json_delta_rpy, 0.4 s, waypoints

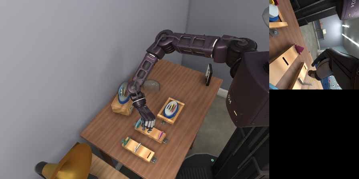R 439 -47 98, 23 54 -81, -81 56 15, 6, tips 13 26 105, 13 53 105, 6 37 62, -8 34 55, -18 33 50. Base. Camera 429 400 901, 6 -66 -75, -100 1 -9

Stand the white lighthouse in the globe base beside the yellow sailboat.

{"arm": {"position": {"x": 45.1, "y": 52.5, "z": -7.8}, "rotation": {"roll": -0.4, "pitch": -0.6, "yaw": 0.0}, "grip": 0.07, "thumb": {"thumb_x": 0.6, "thumb_y": -0.2, "thumb_z": -0.1}, "index": {"index_x": 0.0, "index_y": 0.1, "index_z": 0.0}, "middle": {"middle_x": 0.0, "middle_y": 0.0, "middle_z": -0.5}, "ring": {"ring_x": 0.0, "ring_y": 0.0, "ring_z": 0.1}, "little": {"little_x": 0.4, "little_y": 0.1, "little_z": -0.7}}, "base": {"forward": -0.1, "left": -0.1, "turn_left": 0.0}}
